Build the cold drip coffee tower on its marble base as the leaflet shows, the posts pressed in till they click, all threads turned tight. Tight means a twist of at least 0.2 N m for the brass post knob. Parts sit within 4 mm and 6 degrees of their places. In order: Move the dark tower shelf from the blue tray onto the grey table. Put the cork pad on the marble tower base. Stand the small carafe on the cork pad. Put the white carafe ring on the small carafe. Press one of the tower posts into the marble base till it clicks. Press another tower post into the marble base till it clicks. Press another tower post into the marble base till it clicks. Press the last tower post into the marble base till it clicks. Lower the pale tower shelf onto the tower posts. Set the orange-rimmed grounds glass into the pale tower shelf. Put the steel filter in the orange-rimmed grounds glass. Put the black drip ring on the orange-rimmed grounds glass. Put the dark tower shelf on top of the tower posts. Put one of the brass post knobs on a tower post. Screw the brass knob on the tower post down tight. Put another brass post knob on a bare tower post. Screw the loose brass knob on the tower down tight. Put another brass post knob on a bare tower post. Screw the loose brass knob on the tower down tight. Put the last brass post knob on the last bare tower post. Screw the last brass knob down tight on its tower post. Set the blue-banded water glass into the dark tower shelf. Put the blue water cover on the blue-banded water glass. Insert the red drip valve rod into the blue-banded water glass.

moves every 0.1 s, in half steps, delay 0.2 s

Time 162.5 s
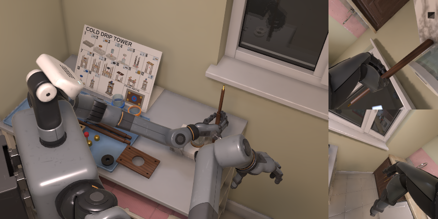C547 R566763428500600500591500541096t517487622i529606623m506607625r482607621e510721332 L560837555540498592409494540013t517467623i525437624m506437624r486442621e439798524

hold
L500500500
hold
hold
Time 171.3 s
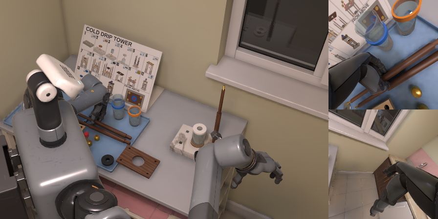C547 R566763428500600500591500541096t517487622i529606623m506607625r482607621e510721332 L429880586474588461462454420027t517475623i525431625m506431625r485432621e388807510

Lt500496500i500505500m500505500r500505500
L500500500498500499500
Li500505500m500506500
Lt500497501i499505500m500506500r500505500
Lt500497501i500505500m500506500r500505500
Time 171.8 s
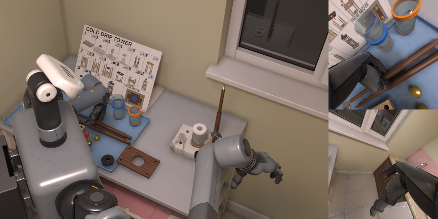C547 R566763428500600500591500541096t517487622i529606623m506607625r482607621e510721332 L429880586475588460462453420018t517472623i525436625m506437625r486436621e388806510

Lt500501500i499506500m500503500
Lt500497499i500501499r501506500
Lt502482494i499508497m500505497
Lt504467487i499515493m500509495
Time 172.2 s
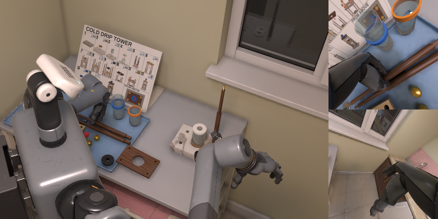C547 R566763428500600500591500541096t517487622i529606623m506607625r482607621e510721332 L429880586475588460462453420016t516472624i525440625m506440625r487443621e388806510

Lt506459480i498522490m500512493
L500498500t505461481m500513494r501506497
L500494500r501507497
L498480499502502501500t506463482
